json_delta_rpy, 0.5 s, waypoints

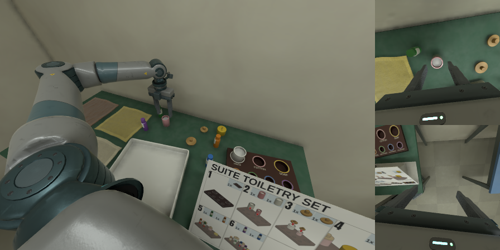R 341 -495 374, 0 0 -100, 0 -100 0, 128. L 524 487 98, -1 -1 -100, 20 -98 0, 68. Base. Head 34 46. Camera 120 46 601, 57 39 -72, 57 -82 0

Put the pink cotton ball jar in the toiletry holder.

{"right": {"position": {"x": -0.3, "y": -0.2, "z": 0.1}}, "left": {"position": {"x": 0.2, "y": 0.7, "z": -13.7}, "rotation": {"roll": 0.3, "pitch": -0.2, "yaw": 0.0}}, "base": {"forward": 0.0, "left": -0.2, "turn_left": 0.0}, "head": {"pan": -0.2, "tilt": 0.0}}
